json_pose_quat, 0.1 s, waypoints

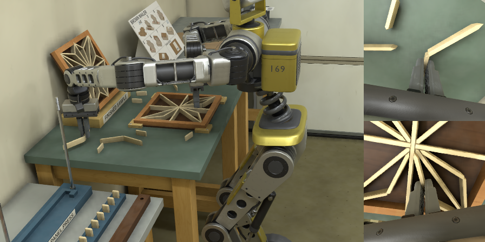R 245 -57 28, 0 0 -100, 38 -93 0, 5. L 553 243 31, 0 0 -100, 97 23 0, 5. Base. Camera -248 1648 815, 28 -86 -43, -96 -28 -6
{"right": {"position": [0.245, -0.057, 0.028], "rotation": [0.001, -0.981, -0.193, -0.002], "gripper": 0.005}, "left": {"position": [0.553, 0.243, 0.031], "rotation": [0.002, -0.619, -0.785, 0.000], "gripper": 0.005}, "base": [0.000, 0.000, 0.000]}

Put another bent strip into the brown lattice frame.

{"right": {"position": [0.245, -0.057, 0.022], "rotation": [0.002, -0.980, -0.199, -0.002], "gripper": 0.000}, "left": {"position": [0.554, 0.242, 0.063], "rotation": [0.004, -0.621, -0.784, 0.000], "gripper": 0.000}, "base": [0.001, 0.000, 0.001]}
